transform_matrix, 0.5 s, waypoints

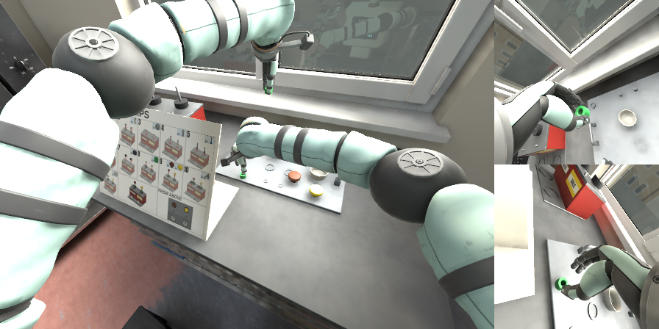R 619 158 52, 0 0 -100, 85 53 0, 33, tips 13 17 104, 20 62 105, 5 63 105. L 720 90 272, 0 0 -100, -97 -22 0, 14, tips 13 -26 104, 20 -54 106, 5 -53 105. Base. Head 13 31. Camera 191 21 482, 70 19 -68, 22 -97 -5
right matrix: -0.529 0.848 -0.002 0.619 0.848 0.529 0.000 0.158 0.001 -0.001 -1.000 0.052; gripper: 0.033; thumb: 0.013 0.017 0.104; index: 0.020 0.062 0.105; middle: 0.005 0.063 0.105
left matrix: 0.223 -0.975 0.001 0.720 -0.975 -0.223 -0.003 0.090 0.003 0.000 -1.000 0.272; gripper: 0.014; thumb: 0.013 -0.026 0.104; index: 0.020 -0.054 0.106; middle: 0.005 -0.053 0.105
base: 0.000 0.000 0.000
head: 0.228 0.549

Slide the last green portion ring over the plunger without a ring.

right matrix: -0.529 0.849 -0.002 0.619 0.849 0.529 0.000 0.157 0.001 -0.002 -1.000 0.052
left matrix: 0.222 -0.975 0.001 0.720 -0.975 -0.222 -0.002 0.089 0.003 0.000 -1.000 0.272; gripper: 0.000; thumb: 0.015 -0.039 0.100; index: 0.019 -0.046 0.103; middle: 0.005 -0.048 0.103
